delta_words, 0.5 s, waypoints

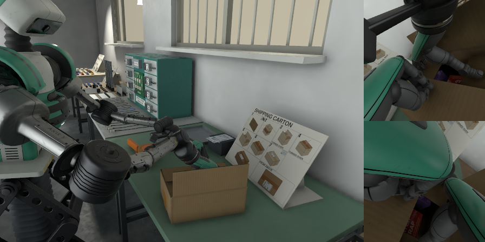R 89 492 750, 2 100 0, 97 -2 25, 96, tips 15 -36 106, 21 129 107, 5 129 109, -13 131 104, -30 124 85. L 68 458 805, 31 93 -18, -80 36 48, 0, tips 12 -44 120, 24 -50 126, 3 -50 124, -13 -51 122, -28 -53 110. Base. Camera 574, 0 31 95, 100 -1 0

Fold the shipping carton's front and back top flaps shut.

R up 7 near 2 tipleft 1t501501502i500501500m500495503r500499501l500501499 L left 1 down 14 near 1 tipleft 1 open 1t507466481i496521489m502510495 B500500500
